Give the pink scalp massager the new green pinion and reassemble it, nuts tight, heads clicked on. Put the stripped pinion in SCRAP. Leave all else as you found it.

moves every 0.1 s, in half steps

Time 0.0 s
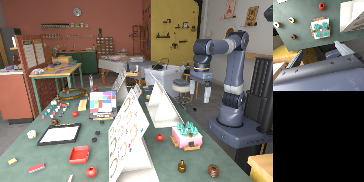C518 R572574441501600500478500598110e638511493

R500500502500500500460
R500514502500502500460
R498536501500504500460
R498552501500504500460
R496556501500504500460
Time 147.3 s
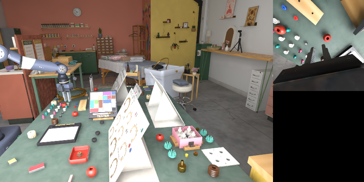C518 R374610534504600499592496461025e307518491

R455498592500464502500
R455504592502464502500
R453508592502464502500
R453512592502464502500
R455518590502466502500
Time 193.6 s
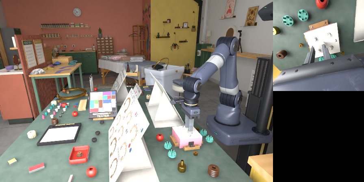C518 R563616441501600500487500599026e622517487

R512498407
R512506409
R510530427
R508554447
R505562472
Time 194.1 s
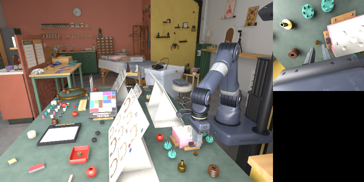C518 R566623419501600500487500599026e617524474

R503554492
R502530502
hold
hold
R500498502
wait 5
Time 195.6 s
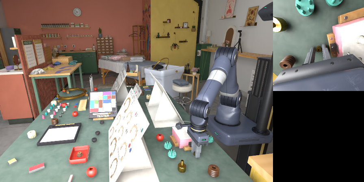C518 R566637418501600500487500599026e613529469

R502502502
hold
hold
R500498502500500502474
hold
hold
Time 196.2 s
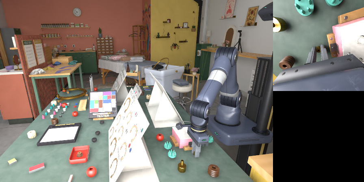C518 R566637418500600500487500599017e613529469

hold
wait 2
R502482500
R502450500
R502424504500498500500
R501412508500492500500
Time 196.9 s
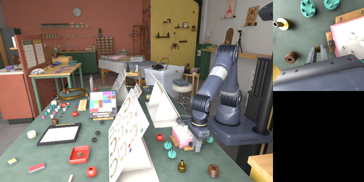C518 R566628418500600500486500599016e616526472

R499424510500482500500
R501452514500472498500
R500476518500464498500
R498488518500462500500
R498494518500464500500
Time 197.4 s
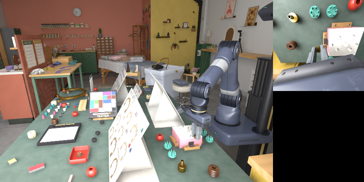C518 R565616422501600500460501592016e619522477

R500496520502464500500
R500498520502464500500
R498498518500464500500
R498498518500464500500
R500498518500464500500
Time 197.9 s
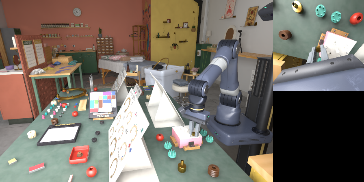C518 R565616426501600500433500575016e620520479

R500500518500464500500
R500500518500464500500
R498498518500464500500
R498498520500464500500
R500500520500464500500
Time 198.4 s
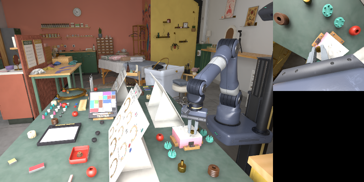C518 R564616431501600501410500544016e621519482

R500500518500464500500
R498506516500466500500
R499514514500474500500
R501514510500482500500
hold
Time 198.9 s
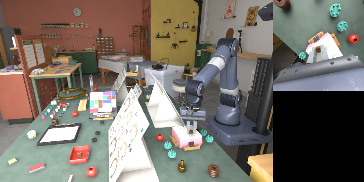C518 R564618434501600501402501518016e620519483

hold
hold
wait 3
R500508502
R500516502
R502518502
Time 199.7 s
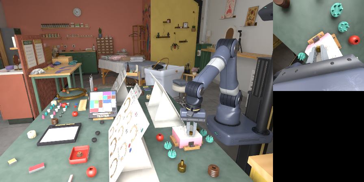C518 R564620435501600501401501517016e620519482

R502514502
R500508502498500502500
hold
R502502502500500500500
hold
hold
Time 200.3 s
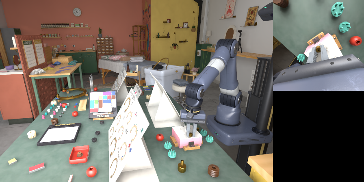C518 R564622434500600500401500517016e619520482

R502502502500544500500
R502502502500590500500
R500502502500606500500
R500502502498606500500
R500502502498608500500
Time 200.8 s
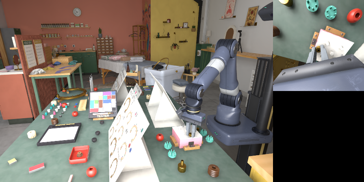C518 R564622435500600500438500578016e619520482

R502502502500606500500
R502502502500606500500
R502502502498606500500
R500502502498608502500
R500502502500608502500
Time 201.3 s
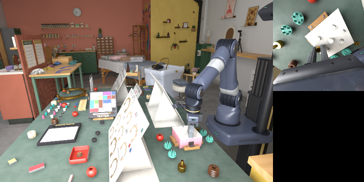C518 R564622435500600500533500594016e619520482

R500502502500606500500
R500502502498606500500
R500502502500606502500
R500502500500608502500
R500502500498606502500
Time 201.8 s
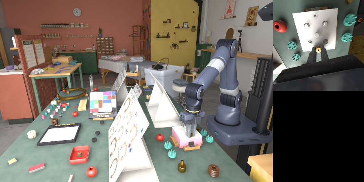C518 R564622435500600500597500523016e619520482

R500502502498606502500
R500502502500606502500
R500502502500598502500
R500502502500562502500
hold
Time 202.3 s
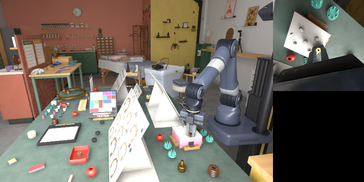C518 R564622435500600500581500441016e619520482

R500502502500504502500
hold
R500502502500500500510
hold
hold
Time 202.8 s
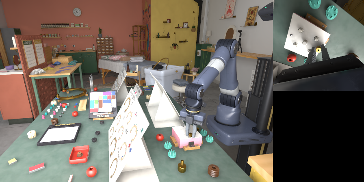C518 R564622435500600500580500440025e619520482

hold
R500498502500494502500
R500498502500454502500
R502498502500412500500
R502498502500396500500
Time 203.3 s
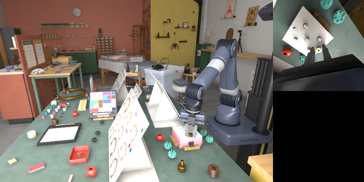C518 R564623435500600500596500471026e619520482

R500498502500392500500
R500498500500390500500
R502500500500388500500
R502500502500390500500
R502498502500390500500
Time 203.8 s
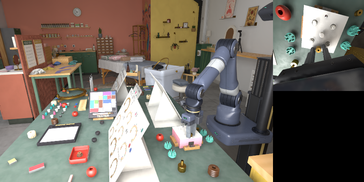C518 R564623435500600500574500568026e619520482

R500496502500390500500
R500498502502390500500
R502498502502392500500
R502498502500390500500
R502498502500390500500
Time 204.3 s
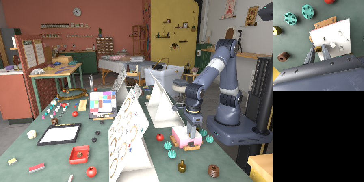C518 R564622435500600500479500598026e619519482

R500498502502390500500
R500498502502388500500
R502500502500390498500
R502498502500392498500
R500498502500392500500
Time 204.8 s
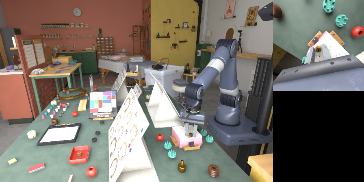C518 R564622435501600500405501530026e619520482

R500498502500390502500
R502498502500390500500
R502498502500392500500
R500498502500390500500
R500498502500390500500
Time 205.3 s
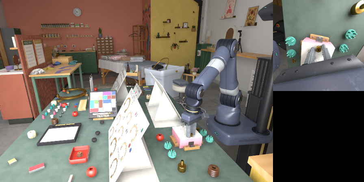C518 R564622435500600500426500433026e619520482

R502498502500390500500
R502498502500390500500
R502498502500390502500
R500498502500392502500
R500498502502398500500
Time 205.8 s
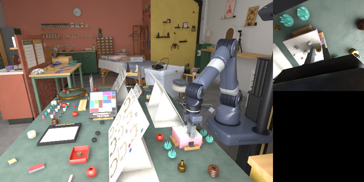C518 R564622435500600500510500401026e620519482

R500498502500436500500
R502500500500478500500
hold
hold
R500498502500500500474
hold
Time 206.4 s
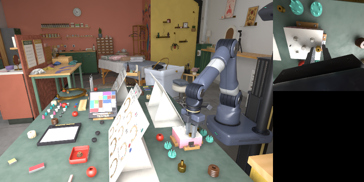C518 R564622434500600501548501412026e619520482

hold
hold
hold
hold
R502498502
hold
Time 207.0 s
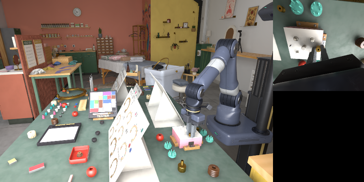C518 R564622435500600500548501412016e619520482

R502498502500508500500
R502498502498548500500
R502498502498588500500
R502498502500604500500
R502498502500608500500
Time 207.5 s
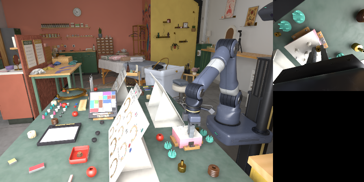C518 R564622435500600501484501401016e619520482

R502498502498610500500
R502498502498610500500
R502498500500608500500
R502498500500610500500
R502498500498610502500
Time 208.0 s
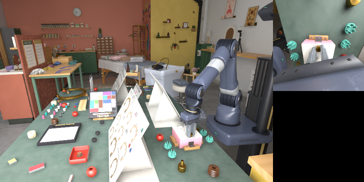C518 R564622435500600501407501464016e619520482

R500498500498608502500
R500498500498610500500
R500498500498608500500
R500498500498610502500
R500498500498610502500
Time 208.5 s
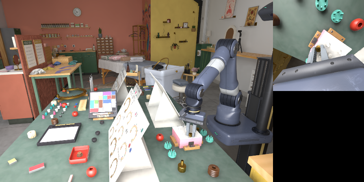C518 R564622435501600500422500563016e619520482

R500498500498610502500
R500498500500610502500
R500498500500610502500
R500498502498608502500
R498498502498608502500
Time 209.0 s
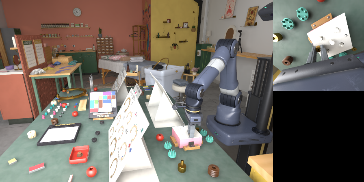C518 R564622435500600500515500599016e619520482

R498498502500608500500
R500498502500610500500
R500498502500610502500
R500498502500612502500
R500498502498610502500
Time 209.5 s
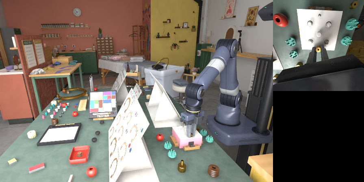C518 R564622434500600500593500536016e619520482

R500498504498608502500
R500498504500608502500
R500498504500608502500
R500498504500604502500
R500498502500564500500
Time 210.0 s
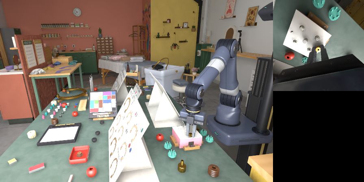C518 R564622434500600500582500443016e619520482

hold
hold
R502498502500500502500
hold
hold
R502498504500500500510
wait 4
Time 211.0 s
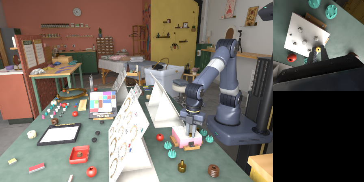C518 R564622434500600500580500440016e619520482

hold
hold
hold
R500500500500492500500
R500498500500456500500
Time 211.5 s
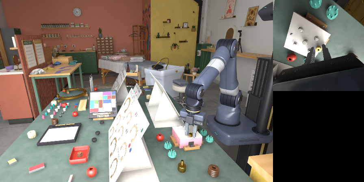C518 R564622435500600500584500445026e619520482

R502498502500418500500
R502498502500400500500
R500498502500400500500
R500498502500398500500
R502500502500396500500
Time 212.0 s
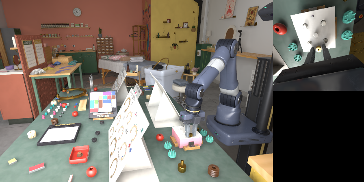C518 R564622435500600500594500535026e619520482

R502500502500398500500
R502498502500398500500
R500498502500398500500
R500498502500398500500
R502498502500398500500
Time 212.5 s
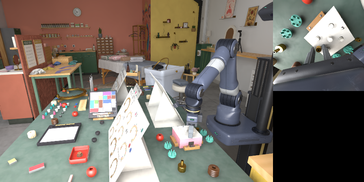C518 R564622435500600500533500594026e619520482

R502498502500398500500
R502500502500396500500
R500500502500396500500
R500498502502398500500
R502498502502400500500
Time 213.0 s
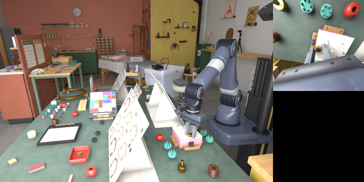C518 R564622435500600500440500580026e619520482

R502498502500398500500
R500498502500398500500
R500500502500398500500
R502500502500398500500
R502498502500396500500
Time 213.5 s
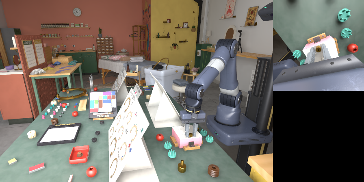C518 R564622435500600500401500485026e619520482

R500498502500398500500
R500498502500398500500
R502498502500398500500
R502498502500398500500
R502500502500398500500
